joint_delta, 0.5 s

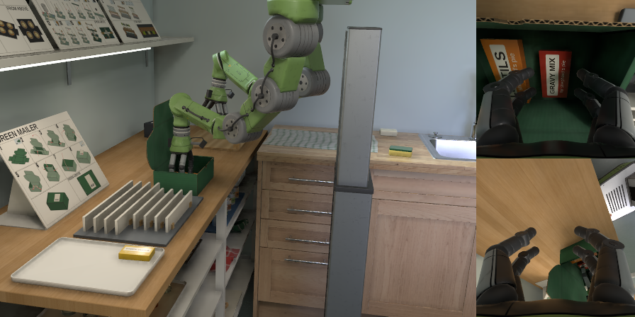R joints 36 -18 75 58 133 143 -54, 443 -413 1058, 14 9 -99, -82 57 -7, 59, tips 18 -38 146, 18 37 147, -18 38 147, -18 -37 146. L joints -36 17 19 65 136 125 82, 475 -90 927, 1 0 -100, 0 100 0, 67, tips 18 41 146, 18 -42 146, -18 -41 146, -18 41 146. Torso joints 847. Base. Camera -40 1594 1477, 18 -95 -27, -98 -19 2

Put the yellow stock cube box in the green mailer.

R499502499499500499501501i500500500m500500500r500500500 L575303712631317736250499t500500500i500500500m500500500r500500500 B500500500
